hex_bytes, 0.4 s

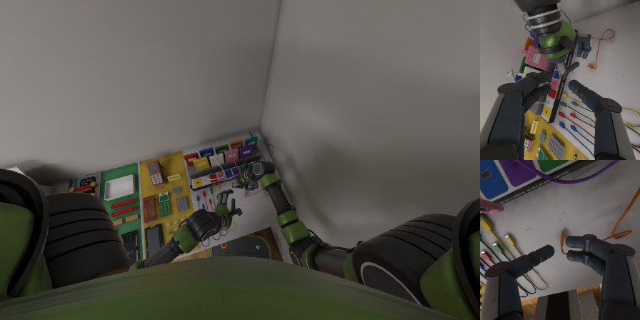R 27 890 308, 0 100 0, 100 0 5, 15, tips 0 -16 129, 12 16 131, -12 16 131. L -39 751 217, 22 55 80, 40 70 -59, 25, tips 0 22 145, 12 -21 147, -12 -20 146. Base. Head 3 62. Camera 953, 0 88 47, 100 0 0

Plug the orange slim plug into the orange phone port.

7FC7FD8EA800800800E258008008008007F37FD8007F37FD800800800800800800CC3800800800800800800800800800800800800800800
